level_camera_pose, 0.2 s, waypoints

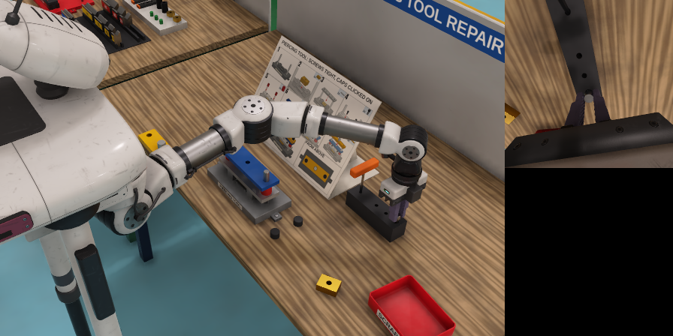R 352 1064 1034, 0 100 -1, 82 0 57, 17. Base. Camera 1140, 0 66 75, 100 1 0
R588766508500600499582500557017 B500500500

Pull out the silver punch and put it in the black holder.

R588770508500600499582500557000
